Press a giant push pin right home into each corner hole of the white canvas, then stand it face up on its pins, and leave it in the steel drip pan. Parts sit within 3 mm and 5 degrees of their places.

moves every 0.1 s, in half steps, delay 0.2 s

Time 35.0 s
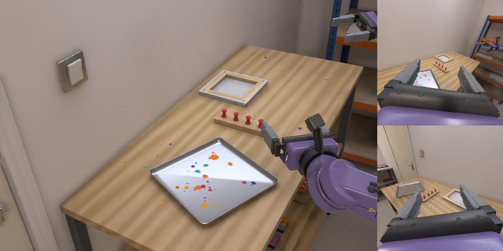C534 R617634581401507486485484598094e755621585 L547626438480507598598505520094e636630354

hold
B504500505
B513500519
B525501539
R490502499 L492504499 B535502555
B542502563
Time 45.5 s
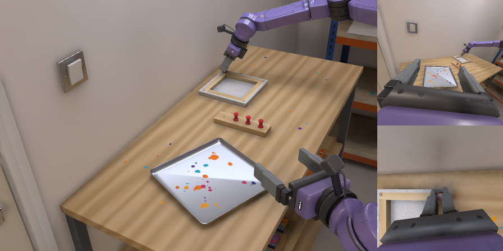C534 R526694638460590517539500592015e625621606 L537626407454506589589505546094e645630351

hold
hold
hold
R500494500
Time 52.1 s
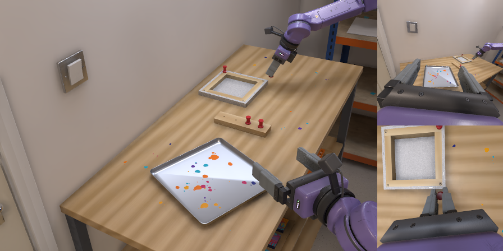C534 R568687612461591517540500592015e670616615 L537626408454507589589505546094e645630351

R464512517
R475512512
R491514505
R498514502
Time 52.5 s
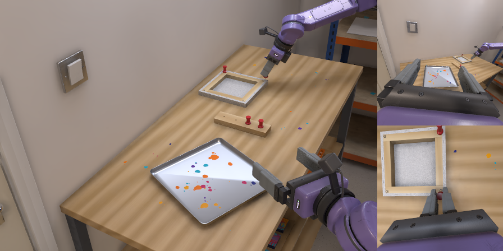C534 R562689616462591517540500592015e663616616 L537626408454507588589505546094e645630351

R500514500
R500510500
hold
hold
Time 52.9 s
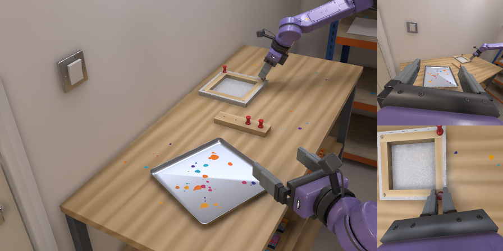C534 R562692616461591517540500592015e662616616 L537626407454507589589505546094e645630351

R500514500
R500526500
R500532500
R500536500
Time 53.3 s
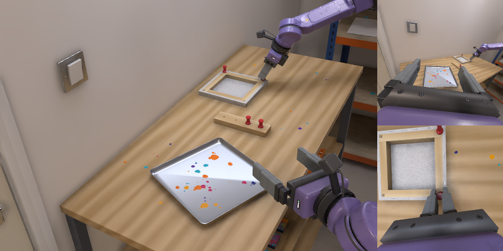C534 R562693616461590517540500592015e662616616 L537626407454507589589505546094e645630351

hold
hold
hold
hold
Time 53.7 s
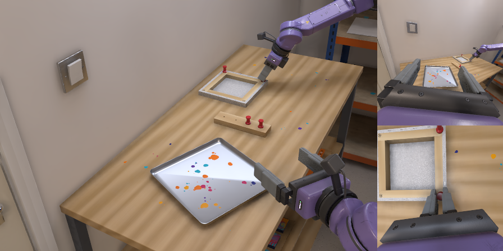C534 R562694616460590518540500592015e661616616 L537626407454506589589505546094e645629351

R500516500
R500504500
R500502500
R500500500498500498514
hold
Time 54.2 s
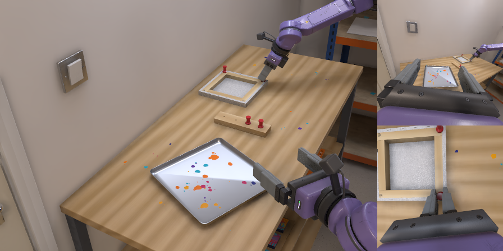C534 R562694616461591517540500592015e662616616 L537626407454507588589505546094e645630351

hold
hold
R500494500
R500464498
R499432490500498500500
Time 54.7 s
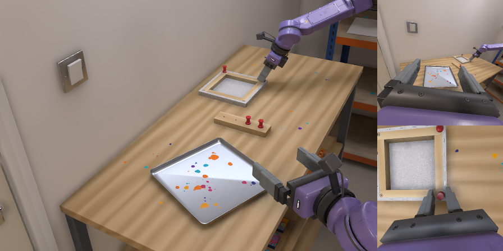C534 R562694616461591517540500592029e662616616 L537626407454507588589505546094e645630351

R490428457500490500500
R481448420500480500500
R472474391500472502500
R467490379500468502500
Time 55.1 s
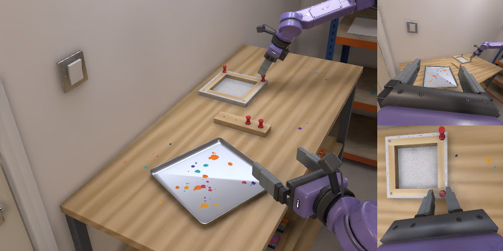C534 R561684612460591515537500593029e663615616 L537626408454507589589505546094e645630351

R468498373500468502500e447500497 Le500498500
R470500371500466502500
R472502371499466504500
R468500373499466504500
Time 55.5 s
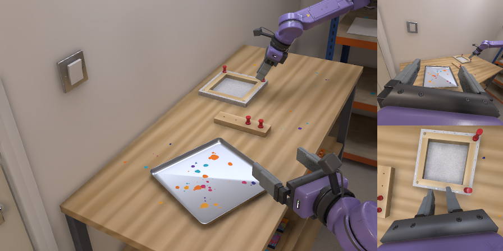C534 R555681590457590508519500598029e653615615 L537626407454507588589505546094e645629351

R468500371499466504500
R468502373500466502500
R470508375500468502500
R473514381500470502500
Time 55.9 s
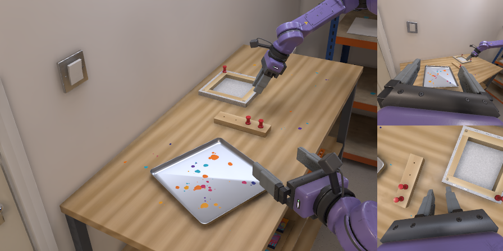C534 R549681567455589498497500600029e640614613 L537626408454507588589505546094e645629351

R477520398498476502500
R483520424498484502500e448514473
R490514457498492502500e471516484
hold
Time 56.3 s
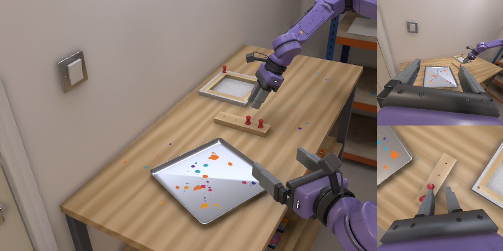C534 R543684546455589491480500598029e626615607 L537626407454507588589505546094e645629351

hold
hold
hold
R492516497
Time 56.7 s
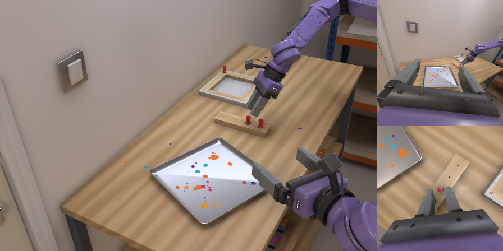C534 R543685543454588489477500597029e625616607 L537626408454507589589505546094e645629351

R483532496
R479544495
R479540495
R487526496
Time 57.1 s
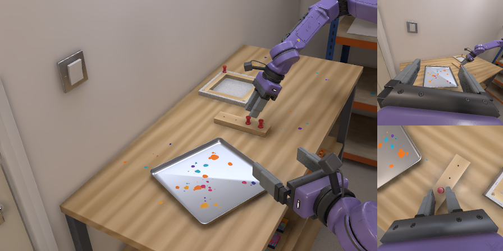C534 R541689542454588489478500597029e622618605 L537626407454507589589505546094e645629351

hold
R500502500
hold
R500500502500500500470
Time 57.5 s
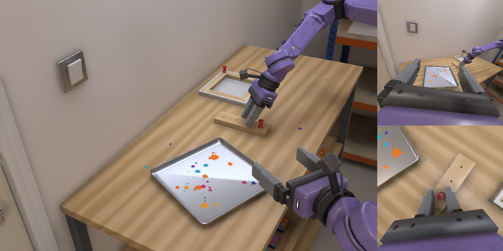C534 R539693541454588489477500597029e620619604 L537626407454507589589505546094e645629351

hold
hold
hold
R500490500
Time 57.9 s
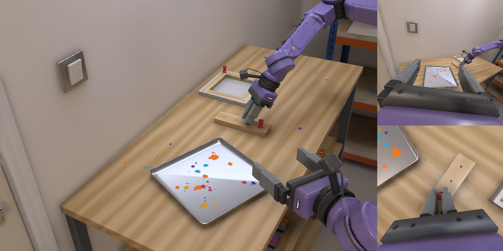C534 R539693542454588489477500597015e620619604 L537626407454507589589505546094e645629351

R500474500
R497450507
R490430518500502500500
R478430542500508500500
R462454574500516500500
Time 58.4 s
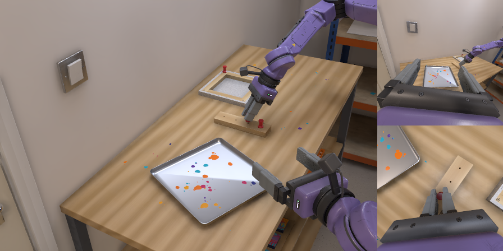C534 R538688542454588489478500597015e622616605 L537626407454507589589505546094e645629351

R450482600500524500500
R443498613500528500500
R442502617502530500500
R444504615502530500500
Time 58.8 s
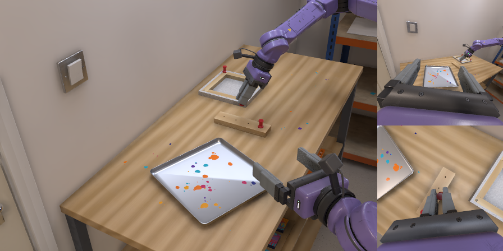C534 R532680556453588494488500599015e624614606 L537626407454507589589505546094e645629351

R443504613502528500500
R443506613500528500500
R443512613500528502500
R445522611500526502500e475522483
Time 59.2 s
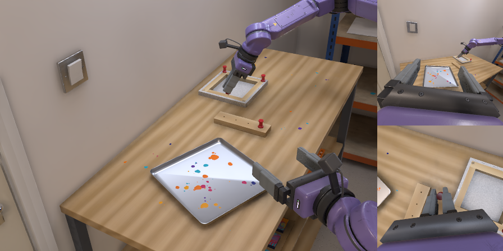C534 R521681577454589503506500600015e623614605 L537626407454507588589505546094e645629351

R453530598502522502500
R462532576502516500500
R475524548502510502500
R489514524
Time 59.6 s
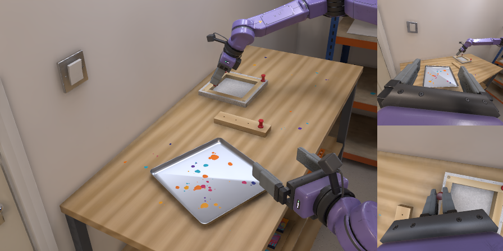C534 R512685596455589510521500598015e618618602 L537626408454507588589505546094e645630351

R497504507
R500500500500500500500
hold
hold
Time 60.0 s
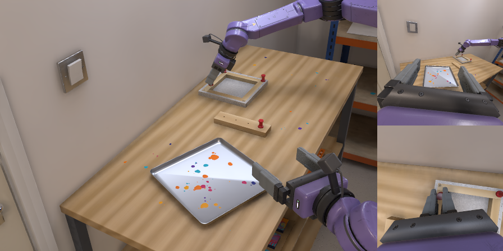C534 R510687601454588512525500597015e616619601 L537626407454507589589505546094e645630351

hold
R486504502
R473506506
R463510507
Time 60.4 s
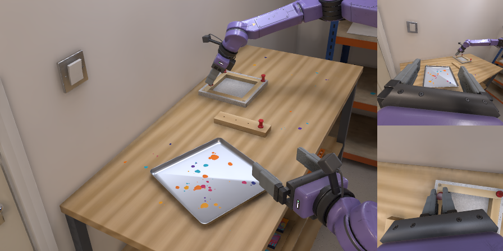C534 R509687601455588512525500597015e616619601 L537626407454507589589505546094e645630351

R463512507
R475512506
R488514504
R498514502
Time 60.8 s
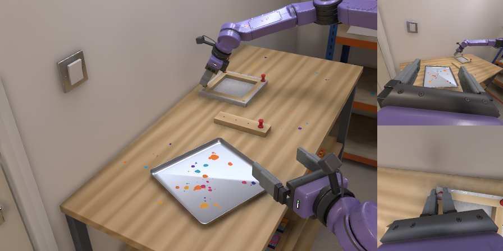C534 R503689602455589511524500597015e610621595 L537626407454507588589505546094e645630351

R500516500
hold
hold
hold
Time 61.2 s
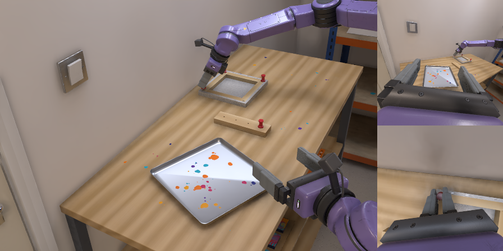C534 R503692602455588512525500597015e609622594 L537626408454507589589505546094e645630351

R500514500
R500524500
R500532500
R500534500
R500534500
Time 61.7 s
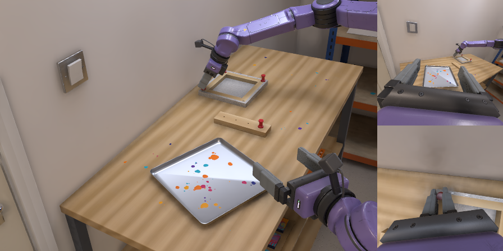C534 R503693602454588512525500597015e609623594 L537626407454507589589505546094e645630351

hold
hold
hold
R500514500
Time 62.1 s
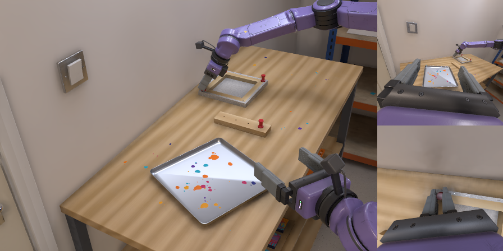C534 R503694602453587512525500597015e609624594 L537626407454506589589505546094e645630351

R500504500
R500500500
R500500500500500498514
hold
hold
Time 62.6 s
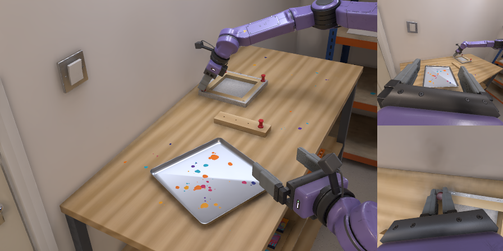C534 R503694602454588512525500597028e609623594 L537626408454507589589505546094e645630351

hold
R500494500
R500466500
R503436495500498500500
R522426473500494500500
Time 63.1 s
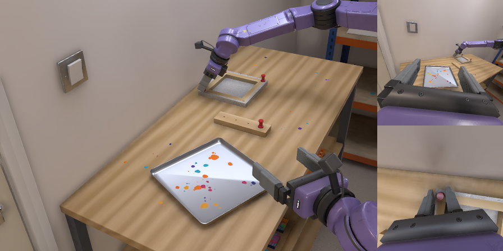C534 R503693602455588512525500597029e609622594 L537626407454507589589505546094e645630351

R544442443500488498500
R563468418500482498500
R572488407499478496500
R575500402499476496500
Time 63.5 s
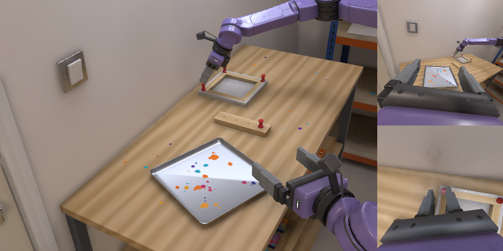C534 R507682596454588510520499598029e616616601 L537626407454507589589505546094e645630351

R577502400499476496500
R577502400499476496500
R578500398497474496500
R576500398497474496500e524502515
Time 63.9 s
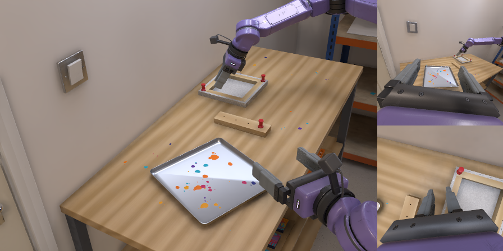C534 R521681578455589504506499600029e623613606 L537626407454507589589505546094e645630351

R579502400499476496500e520502513
R577504400499476496500e513504506
R577506400499476496500
R575512402499476496500
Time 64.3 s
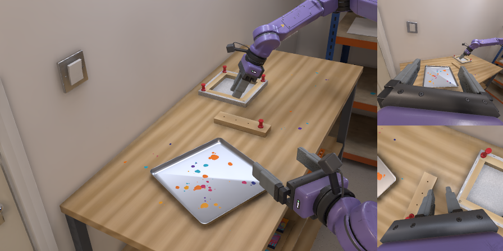C534 R534681560456590496490499600029e627613608 L537626408454507589589505546094e645629351

R574516407500478498500
R562520423500482498500
R546520441500488498500
R525514466
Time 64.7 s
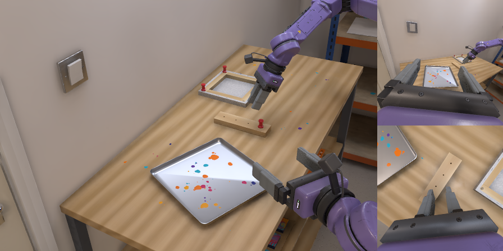C534 R547683543458590490476499597029e626614607 L537626407454507589589505546094e645630351

hold
R504502497498498500500
hold
hold
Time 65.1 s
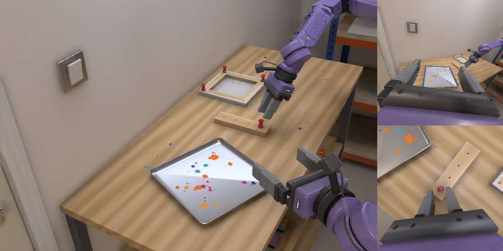C534 R552685537459591489473499596029e625614607 L537626407454507589589505546094e645630351

R492516497
R483534496
R479544495
R481540497
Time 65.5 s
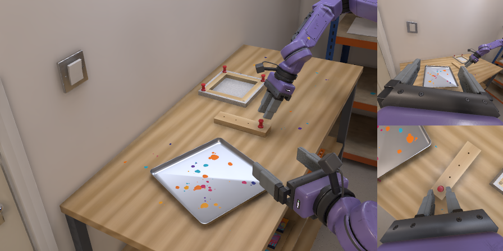C534 R551687537459591488472500596029e624616606 L537626408454507589589505546094e645630351

R489528495
hold
hold
hold
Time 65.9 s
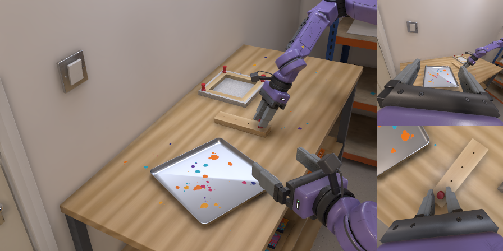C534 R548693536459591488472500596029e621618604 L537626407454507589589505546094e645630351

R500498502500500500470
hold
R500500500
hold
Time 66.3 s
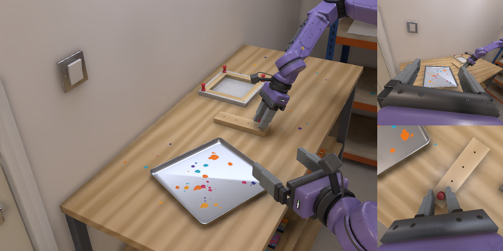C534 R548693536459591488472500596016e621618604 L537626407454507589589505546094e645630351

R500498500
R500484500
R500464502
R500438514500502500500
R499424533500506500500
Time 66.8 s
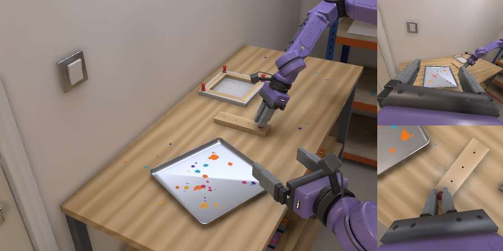C534 R548692536459590488472500596015e621617605 L537626407454507589589505546094e645630351

R495440567500516498500
R492470600500528498500
R491498622500536500500
R490510631500536500500
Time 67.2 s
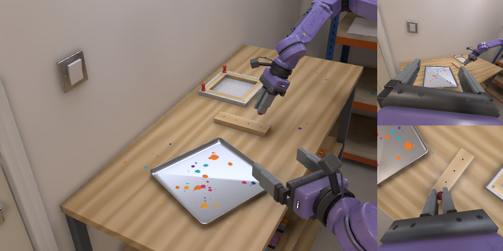C534 R548680543459591490478500597015e629612609 L537626407454507589589505546094e645630351

R492520626502532500500
R493528618502528500500e545516516 Le500498500
R496532598502520500500
R496530573500512500500
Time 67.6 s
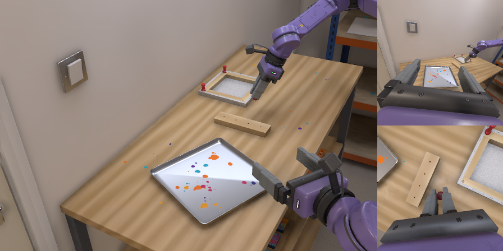C534 R547682566458591499499501600015e638613613 L537626408454507589589505546094e645630351

R498520541500506500500
hold
hold
R500498500
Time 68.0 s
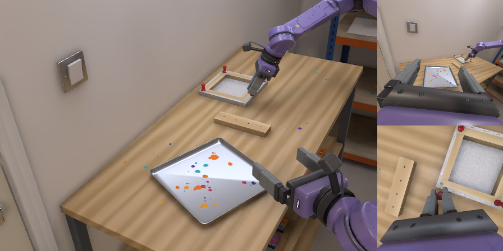C534 R546687579458591502507501600015e642615613 L537626408454507589589505546094e645629351

hold
R498500500
R486504500
R472508502
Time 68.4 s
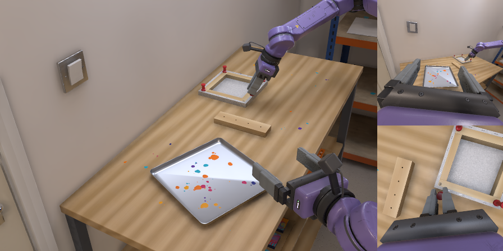C534 R546687579458591503507500600015e642615613 L537626407454507589589505546094e645629351

R462510503
R460512504
R474512502
R488514502
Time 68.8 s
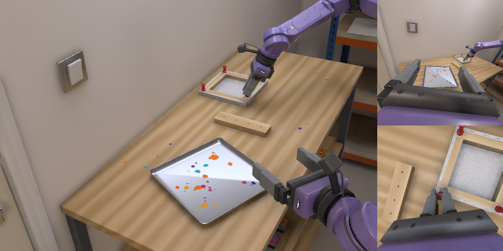C534 R540689579458591503507500600015e636615612 L537626407454507588589505546094e645629351

R498514500
R502516500
R500510500
hold
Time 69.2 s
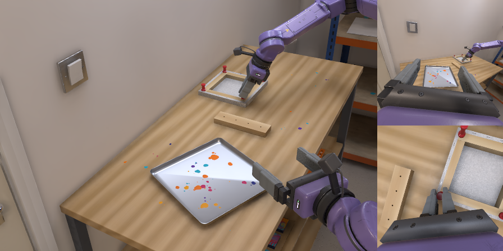C534 R539692579458591503507500600015e634616611 L537626407454507589589505546094e645629351

hold
R500514500
R500526500
R500534500
R500536500
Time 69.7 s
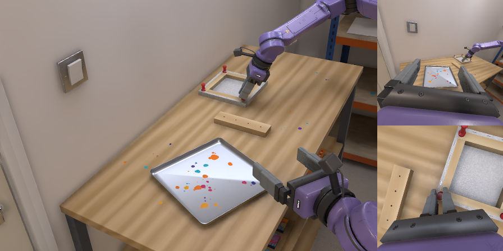C534 R539692579458591503507500600015e634617611 L537626407454507589589505546094e645629351

R500536500
hold
hold
R500514500
